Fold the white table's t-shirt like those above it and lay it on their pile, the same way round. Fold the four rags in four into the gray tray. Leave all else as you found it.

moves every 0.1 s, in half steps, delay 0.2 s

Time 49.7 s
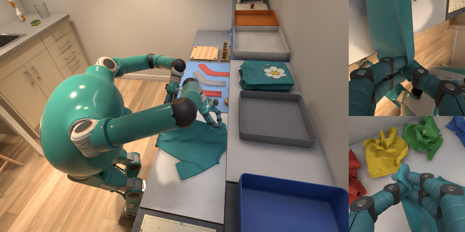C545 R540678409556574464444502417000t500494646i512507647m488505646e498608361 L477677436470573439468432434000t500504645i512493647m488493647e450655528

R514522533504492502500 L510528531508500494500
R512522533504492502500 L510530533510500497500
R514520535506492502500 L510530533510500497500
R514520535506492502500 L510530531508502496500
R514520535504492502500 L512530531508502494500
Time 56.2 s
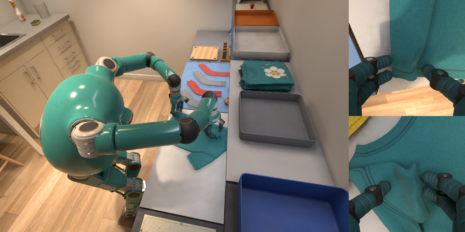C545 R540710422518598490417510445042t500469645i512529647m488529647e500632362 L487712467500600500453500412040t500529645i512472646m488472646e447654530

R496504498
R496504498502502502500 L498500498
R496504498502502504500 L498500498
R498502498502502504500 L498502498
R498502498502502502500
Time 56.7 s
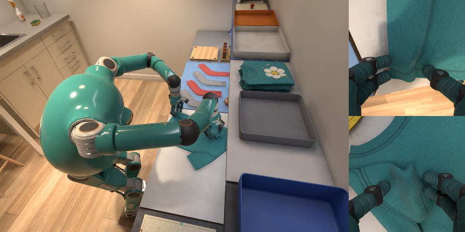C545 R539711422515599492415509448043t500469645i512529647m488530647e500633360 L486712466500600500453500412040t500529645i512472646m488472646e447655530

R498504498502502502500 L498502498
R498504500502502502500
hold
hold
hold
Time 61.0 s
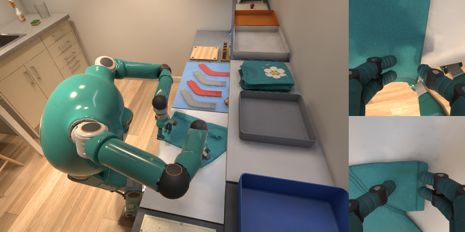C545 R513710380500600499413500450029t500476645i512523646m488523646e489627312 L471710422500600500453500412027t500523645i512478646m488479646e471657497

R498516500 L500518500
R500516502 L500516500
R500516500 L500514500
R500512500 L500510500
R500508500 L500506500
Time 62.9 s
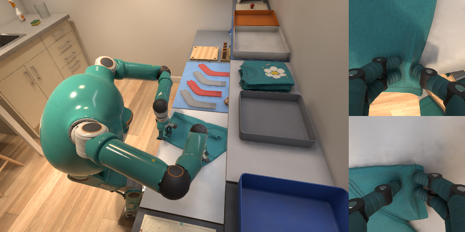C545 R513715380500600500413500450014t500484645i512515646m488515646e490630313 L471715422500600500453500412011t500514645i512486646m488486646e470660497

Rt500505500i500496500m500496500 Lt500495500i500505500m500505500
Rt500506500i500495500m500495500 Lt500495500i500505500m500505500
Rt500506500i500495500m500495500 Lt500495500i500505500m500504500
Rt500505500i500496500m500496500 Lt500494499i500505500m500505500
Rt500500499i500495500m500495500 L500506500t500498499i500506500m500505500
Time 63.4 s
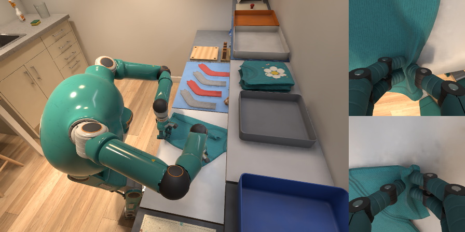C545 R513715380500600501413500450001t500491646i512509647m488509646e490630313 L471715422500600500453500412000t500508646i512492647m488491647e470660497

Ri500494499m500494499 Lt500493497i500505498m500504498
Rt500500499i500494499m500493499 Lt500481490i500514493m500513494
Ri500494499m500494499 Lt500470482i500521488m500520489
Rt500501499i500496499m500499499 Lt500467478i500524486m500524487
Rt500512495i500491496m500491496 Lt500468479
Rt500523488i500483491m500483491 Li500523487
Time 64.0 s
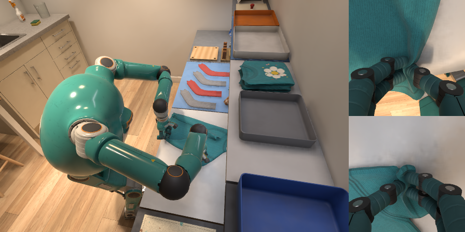C545 R512715380500600500413500450000t500489646i512505647m488505647e490630313 L471715422501600500453500412000t500506646i512494647m488493646e470660497

Rt500531481i500477487m500476487
hold
Ri500478487m500478487
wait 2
R500500498e502492504 L498500500
R500496496 L498496498500498500500
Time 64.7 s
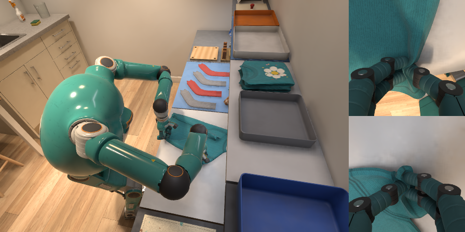C545 R513715380500600500413500450000t500491645i512503646m488503646e490630313 L471715422500600500453500412000t500506646i512494646m488493646e470660497

R502492496500498500500 L498492494
R502488496500496500500 L497488490500496500500
R504488494500492500500 L495490486500494500500
R506494492500492500500 L493496482500492500500
R507498490500492500500 L491498477500490500500
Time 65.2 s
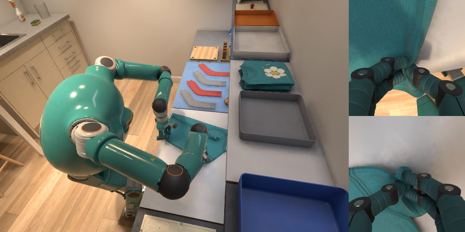C545 R513713379500600500415500448000t500491645i512503646m488503646e490628312 L470713421500600500455500410000t500506646i512494646m488493646e470659496

R509500490500490500500 L491498475500490500500
R509500490500490500500 L492498473500490500500
R509500490500490500500 L492500473500490500500
R511500491500492500500 L493500476500492502500
R511500491500492500500 L493500476500492502500
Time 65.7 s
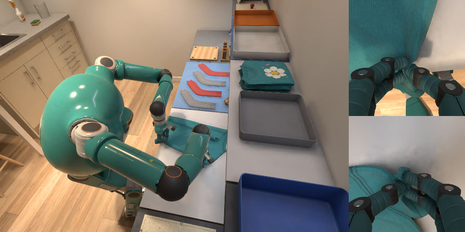C545 R515712377500600500420500441000t500491645i512503646m488503646e489627311 L468712414501600500464500407000t500506646i512494646m488493646e472661489

R509500490500490500500 L493500476500490500500
R509500490500490500500 L495502476500490500500
R511500491500490500500 L495502476500490500500
R511500491500490500500 L495500476500490500500e507492476
R510502493498490500500 L495500478500490500500e511484479
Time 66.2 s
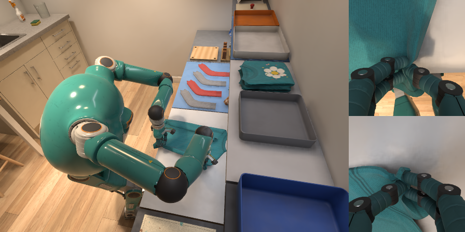C545 R518712374500600501426500433000t500491645i512503646m488503646e488627310 L466712407500600500473500404000t500506646i512494646m488493646e473663481

R508502492498492500500 L495500480500492500500e509484480
R506500494500494500500 L495500486500494500500e505492486
L499500490
R502500498500498500500 L498502494500498500500
hold
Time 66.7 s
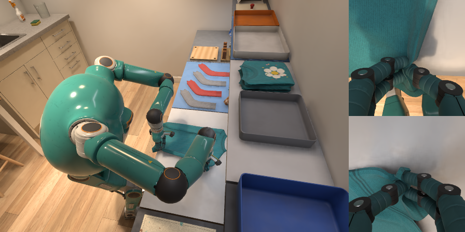C545 R520712372500600500430500428000t500491645i512503646m488503646e488627309 L465712402500600500479500402000t500506646i512494646m488493646e475660476

R502500500
hold
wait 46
R502492502500498496500 L500496502496500500500
R502484506498494494500 L500492502494500502500
R503476510497492490500 L500488502494500502500
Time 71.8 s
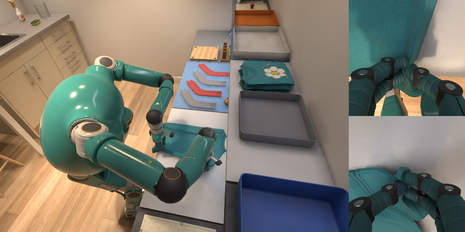C545 R520712372500600500431500428000t500491645i512503646m488503646e488627310 L465713402500600500480500402000t500505646i512494646m488493646e475660475

R503474514497490488500 L500488500492500502500
R503474514497490488500 L500488502490500501500
R503474516497488490500 L500488504490500501500
R503476518493486490500 L502490504490500503500
R505480520488486491500 L502492504488500503500
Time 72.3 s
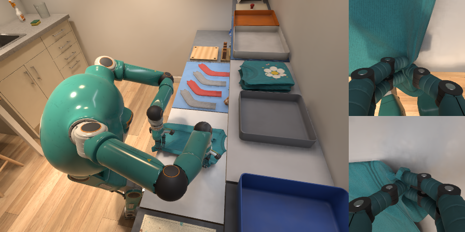C545 R521706375509600498437504423000t500491645i512503646m488503646e488624310 L465710402499600493480493402000t500505646i512494646m488493646e474660480

R505482522488486493500 L502492508488500503500
R505482524488484493500 L501492510488500501500
R505484524488484491500 L501492510486500503500
R505486524488484491500 L501496510486500503500
R504488526488484493500e516490539 L501498510486500503500
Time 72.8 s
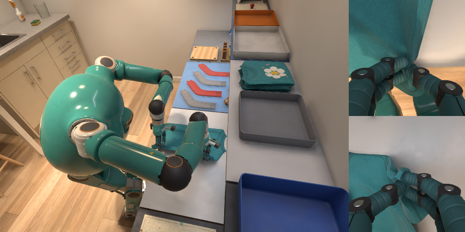C545 R522701380517598491448502414000t500492645i512503646m488503646e491622316 L466707404497598483480482404000t500505646i512494646m488493646e472661487

R505490524486486495500e516488541 L501500510486500503500
R505490524486486497500 L501500510486500503500
R507492524486484499500 L501500510486500503500
R506494526486484501500 L504500508484500503500
R504494526486486499500 L503500510484500503500
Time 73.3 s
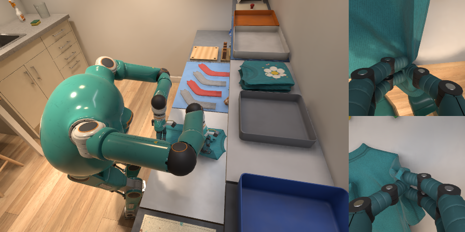C545 R524697387525595483461493408000t500492645i512503646m488503646e495619326 L466706406494595469481469407000t500505646i512494646m488493646e468664497

R504494526486486499500 L501502510484500503500
R504498526486484499500 L500502508484500503500
R505500524486486503500 L502502508486500503500
R506500526487488509500 L502502508488500503500
R506502526487490511500 L502504508488500501500
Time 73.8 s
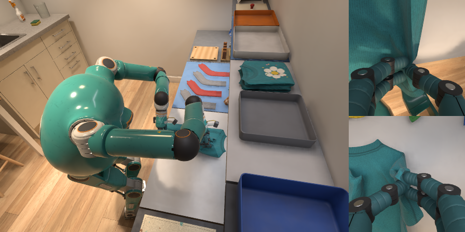C545 R525696393528592474475481405000t500492645i512503646m488503646e498619338 L466706408491589456482455413000t500505646i512494646m488493646e461667507

R506506528487490511500 L504504508488500501500
R506508528487490513500 L502506508488500503500t500470480
R506508526487490513500 L502506508490500503500
R504510526487490511500 L502506508490500503500
R504512526487490511500 L502506506490500501500
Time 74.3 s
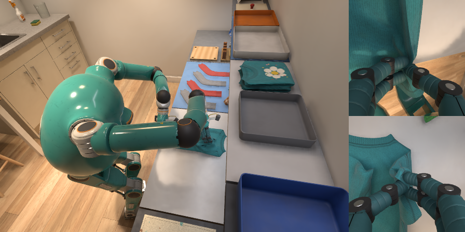C545 R527697401521591464488466407000t500492645i512503646m488503646e500621353 L467708410489583445483444419000t500505646i512494646m488493646e454671514

R505514524487490513500 L502508506490500501500
R505514522489492513500 L500508504492500502500
R505518522489494513500 L500508504494500502500
R505520522489494511500 L502506504496500502500
R505524522491492512500 L502508504496500502500
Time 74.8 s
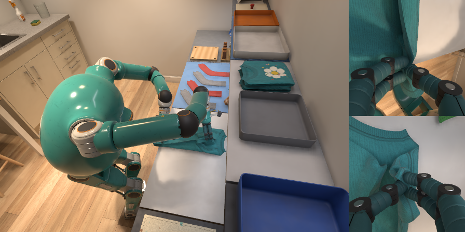C545 R528701408513589456501455411000t500492645i512503646m488503646e499626367 L467709411487578438484437424000t500505646i512494646m488493646e449673518

R505526520491492512500 L500508504494500500500
R505524516491494512500 L500506502494500500500
R503520512493496510500 L500506502
R502512506
hold
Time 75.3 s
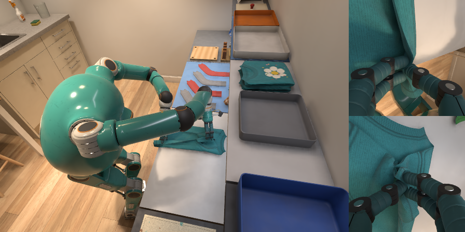C545 R529706413507586449511449415000t500492645i512503646m488503646e497632377 L467711412487575435485434427000t500505646i512494646m488493646e447674519

hold
hold
R500498502504500498500t500528483i500479488 L500498500506500500500m500523488
R502498504508500496500t500519488i500488492m500487492 L500498502514500499500t500480487i500515492m500515492
R502498504512502497500t500499497i500506498m500506498 L500496502520500495500t500502496i500496498m500497498
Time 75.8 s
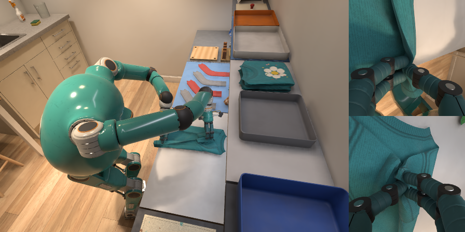C545 R529708414506586449512449415000t500492645i512503646m488503646e496633379 L467711412487576436485435426000t500505646i512494646m488493646e447674519

R502500504514502497500t500483501i500521501m500521501 L502496504524500493500t500520500i500482500m500483500
R502498504514502495500t500480502i500523502m500523502 L502496506526500496500t500523501i500479501m500480501
R502498508516500495500t500482502i500520502m500519502 L502496506526500496500t500521501i500481501m500483501
R502498508518502495500t500492500i500509500m500509500 L502496506526500496500t500509500i500491500m500492500
R502498506518502495500t500498500i500502500m500503500 L502496508526500496500t500502500i500498500m500498500
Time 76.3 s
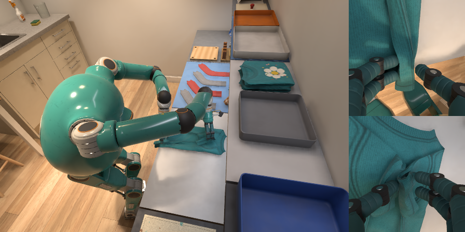C545 R530707415509591459509458410028t500476645i512522647m488522647e498632373 L468711414490587452482451415028t500523646i512478647m488478646e454670515

R502498508518502495500 L501496510526500494500t500499500
R501498510520502495500m500499500 L501496510524500493500
R502498508516502497500 L501498510522500495500
R502498506512502497500 L502498508518500497500
R500498506508500498500
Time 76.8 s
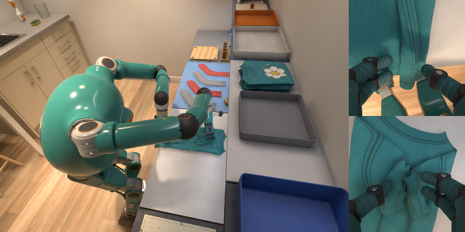C545 R530707418512596475506474404037t500472645i512527647m488527647e499630365 L468710417495596474480473406038t500528645i512473647m488473646e463664507

R500500502
hold
hold
R500494500502500498500 L502494500502500500500
R500488502 L502486502506500498500
R498480502504500496500 L504476504508500498500
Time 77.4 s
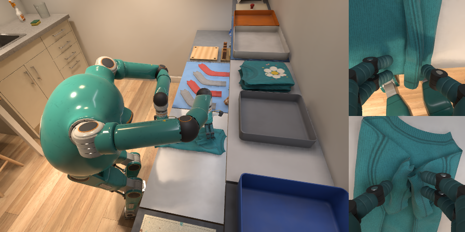C545 R530707419513597480506479402037t500472645i512526647m488526647e500630362 L469710418496598479480479404037t500528645i512474647m488473646e465662504

R496476502508500494500 L506470504510500499500
R498472500510502495500 L510466507514500497500
R498470500510502495500 L512464509514500497500
R496472496506502492500 L513468511510500497500
R494474494504502492500 L515470513506500494500
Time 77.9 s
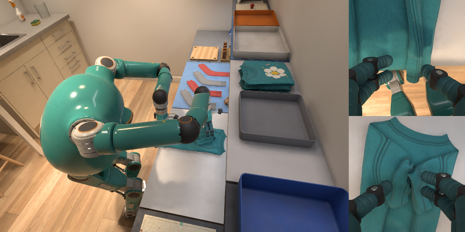C545 R530701419517598486504485401037t500472645i512526647m488526647e500626356 L470702419498599489480489403037t500528645i512474647m488473646e471655499

R495476488504504494500 L519472517504500494500
R493478482504504494500 L523474517502500496500
R491478477504504494500 L527476518502500496500
R492480473504504494500e496478466 L527476520504500494500
R492480467504504494500 L531478522504500494500
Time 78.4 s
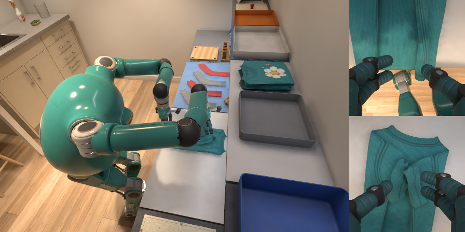C545 R528695417523597490501489401037t500472645i512526647m488526647e500622350 L475695423502600494479494402037t500528645i512474647m488473646e472650500

R490482463504504494500 L533480524504500494500
R488486461502504494500 L533486524
R490490463502502494500 L531488522502500496500
R494492472502502496500 L525492515502498496500
R495496482 L515494511
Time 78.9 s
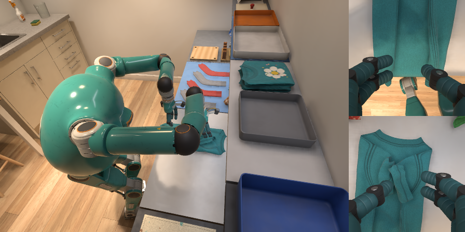C545 R526689407529596493497493400037t500472645i512526647m488526647e498617337 L484689430507600497479499402037t500528645i512474647m488473646e471644505

R497498490 L508498506502500498500
R500500496500500500500
hold
hold
hold
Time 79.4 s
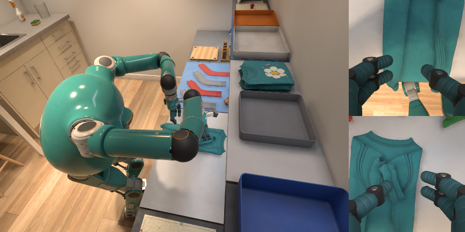C545 R525688403530595494496495400037t500472645i512526647m488526647e497616334 L487688432509600499480500402037t500528645i512474647m488473646e471643505

B498503496
B494509489
B489515481
B485521474
B482527468
B480531463
